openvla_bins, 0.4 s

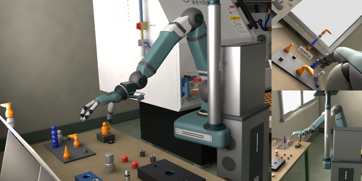R -147 123 1189, -33 94 -1, -84 -29 -45, 96, tips 2 -6 122, 21 105 124, 4 106 126. Base. Camera 415, -5 -98 -19

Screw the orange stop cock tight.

129 129 123 129 124 129 255 128 128 128 128 128 128 128 128 128 128 128 128
